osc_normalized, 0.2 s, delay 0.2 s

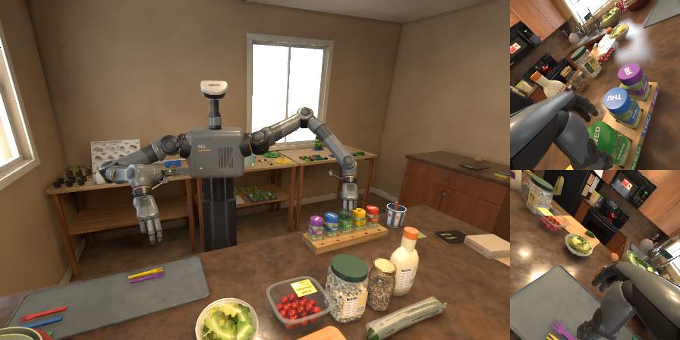R 519 -217 204, 1 1 -100, 94 35 1, 70, tips 17 3 124, 27 90 125, 6 90 125, -13 40 67. L 323 611 140, 0 2 -100, -96 29 1, 69, tips 17 -4 123, 27 -90 125, 6 -90 125, -13 -40 67. Base. Camera 1322 38 701, -94 12 -32, 13 99 1

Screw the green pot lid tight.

[0.000, 0.000, 0.000, 0.000, 0.000, 0.000, -0.47, 0.000, 0.000, 0.000, 0.000, 0.000, 0.000, 0.000, 0.000, 0.000, 0.000, 0.000, 0.000, 0.002, 0.002, -0.018, -0.002, 0.000, 0.004, -0.45, 0.000, 0.000, 0.000, 0.000, 0.000, 0.000, 0.000, 0.000, 0.000, 0.000, 0.000, 0.000, 0.000, 0.000, 0.000]
